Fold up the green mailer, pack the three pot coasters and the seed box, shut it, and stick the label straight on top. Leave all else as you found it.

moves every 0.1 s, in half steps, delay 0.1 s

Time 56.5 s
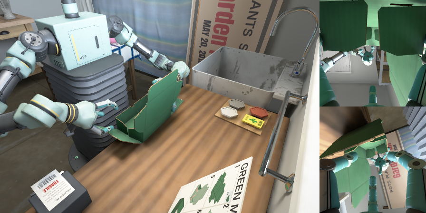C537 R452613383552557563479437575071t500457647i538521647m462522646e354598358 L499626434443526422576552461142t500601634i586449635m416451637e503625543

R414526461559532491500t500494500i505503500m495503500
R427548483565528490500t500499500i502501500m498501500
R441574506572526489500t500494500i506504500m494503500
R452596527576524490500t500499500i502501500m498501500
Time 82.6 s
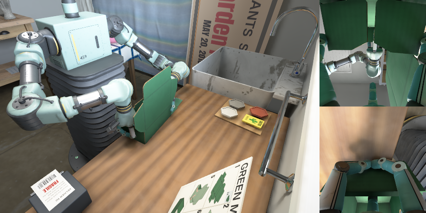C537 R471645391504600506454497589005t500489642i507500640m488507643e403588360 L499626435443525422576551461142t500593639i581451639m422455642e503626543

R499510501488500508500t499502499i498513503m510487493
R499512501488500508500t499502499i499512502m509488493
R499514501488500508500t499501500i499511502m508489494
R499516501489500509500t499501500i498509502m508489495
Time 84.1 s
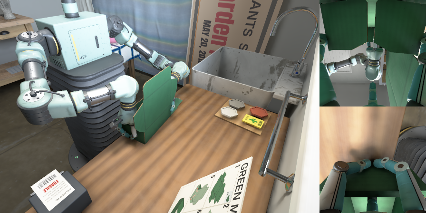C537 R471646391497600494454504588009t500487643i510505643m487505642e410584363 L499626435443525422576551461142t500593639i581451639m422455642e503626542

R497504497504496469500t499498501i498505501m506496498
R496504499506496463500t499498501
R494502498505496461500t499498501i498505501
R493502499506496460500t500500501i497499498m505499499
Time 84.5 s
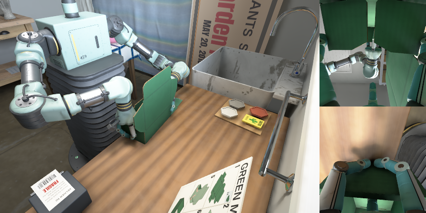C537 R471646391507600495453507588011t500486643i511505643m487506643e404587361 L499626435443525422576551461142t500593639i581451639m422455642e503626542

R493500499503496460500
R493500499503496460500i498499499m505499499
R493498499503494460500t500502499i496499499m507498498
R492498501503492460500m507497498
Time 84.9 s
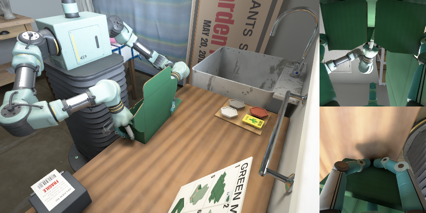C537 R471646391528596499453515587012t500486644i510505642m486507644e392593358 L499626435443525422576551461142t500593639i581451639m422455642e503626543

R490496499503492460500
R492496501503490463500
R493496499504492471500t500502500m508497497
hold
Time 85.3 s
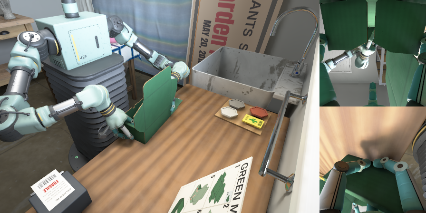C537 R471646390547588502453523585011t500487644i510504643m485507645e381599358 L499626435443526422576551461142t500593639i581451639m422455642e503626543

R497496500i496500499
hold
hold
hold
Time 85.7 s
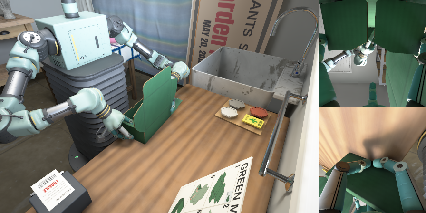C537 R470646390553585504453525585010t500487644i510504643m485507646e376601358 L499626434443526422576552461142t500593639i581451639m422455642e503626543

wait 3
R497496500
hold
hold
Rt500505497i492498496m513494493
Rt500506497i490497495m515493492
hold
Rt500506497i490497495m516492491
hold
hold
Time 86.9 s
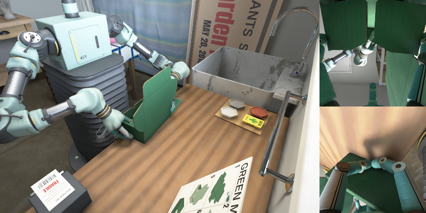C537 R470646390553585504453525585007t500489643i508501642m486507646e376601358 L499626434443526422576552461142t500593640i581451639m422455642e503626543

L499496499500496500500t500499501i499502502
L497496497500494500500t500501500i500500501
L496494496500492500500t500502499i501499499m499499499
L494494498500490500500t500500499i498501501m499500500
L499492501t500501499i499501500m499499499
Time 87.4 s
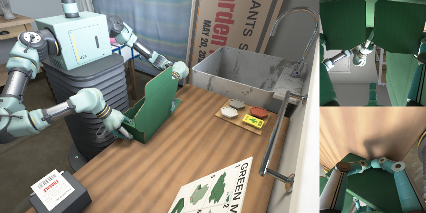C537 R470646390553585504453525585007t500489643i507500642m486507646e376601358 L499626434444526421577552463142t500595639i584449637m421455641e502626543

Rt500502500i496502500m511495495 L503490508500492500500t500499500i497502501m500501500
Rt500503499i494501498m513494494 L509488516t500505496i502500497m496498496
Rt500502499i496502499m511494494 L514486523t500502499i499502500m499499499
Rm511494494 L516484530
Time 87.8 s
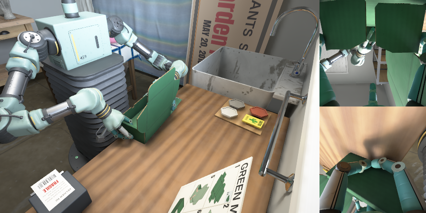C537 R470646390553585504453525585007t500489644i508501642m486508646e376601358 L499625435447526419578552466142t500597637i585449635m420454640e502627545

L518482534t500494503i494506505m506503504
L519482536t500483508i480513511m522513509
L518482534t500479508i474516511m527516509
L515484535t500470510i462522510m539523508
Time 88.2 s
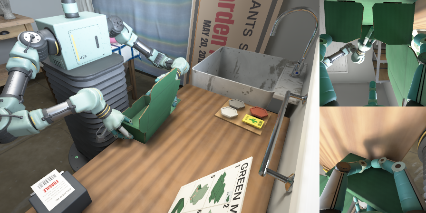C537 R470646390553585504453525585007t500489643i508501642m486508646e376601358 L502623440448526419578552466142t500587642i573457642m432460645e502625548

L513484533t500506499i508495498m490494498
L511484533501500499500t500513497i515492498
L508482534503498497500t500509499i516491498m480488496
L499480537507494493500i503499500
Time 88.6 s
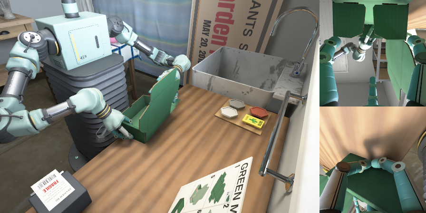C537 R470646390553585504453525585007t500489643i508501642m486508646e376601358 L505621445448526419579552466142t500585645i570459646m432461648e503623552

L492480539509488490500t500492502i495503501m503502500
L484478539512484484500t500488502i489507503m510506503
L478480534513482482500t500495500i498501500m502501500
L473482519513484482500t500497499i498501499m502501499
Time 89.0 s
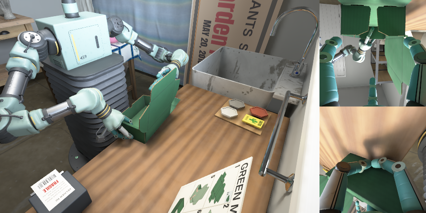C537 R470646390553585504453525585007t500489643i508501642m486508646e376601358 L504619450454533417583549473132t500574648i564463648m436463648e503619559

L472486505512486484500t500499501i496502501m503502501
L474490490508490488500t500486503i480512503m520512503
L478492483t500497500i498501499m503502499
L480494474504496496500t500500498i502499497
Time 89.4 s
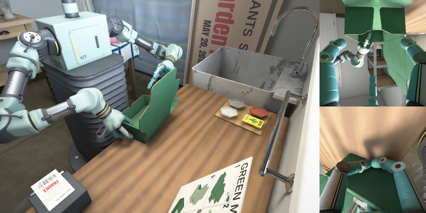C537 R470646390553585504453525585007t500489643i508501642m486508646e376601358 L501617451463540417588544482122t500570649i559466649m441466649e503616564

L481494470503496497500t500500498i504497497m495497497
L482496463503496497500t500496499i499500499m500500499
L481498459503496497500t500493500i494504500m506503500
L480498456i496502500m503502500
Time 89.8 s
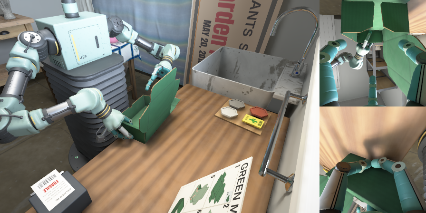C537 R470646390553585504453525585007t500489643i508501642m486508646e376601358 L498617446466543416589542485116t500565647i557467647m442467647e504616560

L480498453504498498500t500492500i494504500m506503500
L480498453504498498500t500493500i496502500m503502500
L482498452504496498500t500493500i493504500m506504500
L483498453t500494500i496502500m508505500
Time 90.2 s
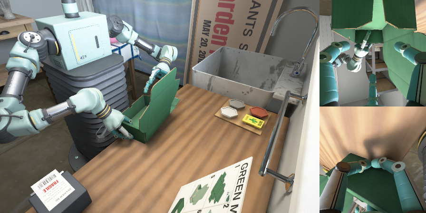C537 R470646390553585504453525585007t500489643i508501642m486508646e376601358 L496617439467545417590542487101t500557647i551470647m448470647e506618553

L482498454503496497500t500494500i493504500m506504500
L482498454t500495500i496502500
L480498453503496497500t500495500i493504500m504502500
L480500453t500495500i496502500m504502500
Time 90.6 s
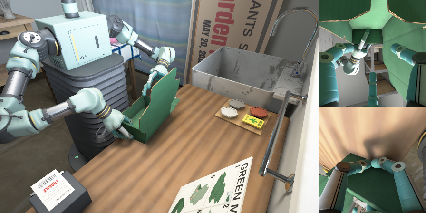C537 R470646390553585504453525585007t500489643i508501642m486508646e376601358 L493617432469546417591541489087t500550647i545474647m454474647e507619546

L482498452503496497500i493504500m507504500
L482500454t500495500i496503500m509505500
L483498453503496497500t500495500i493504500
L482500454t500495500i496503500
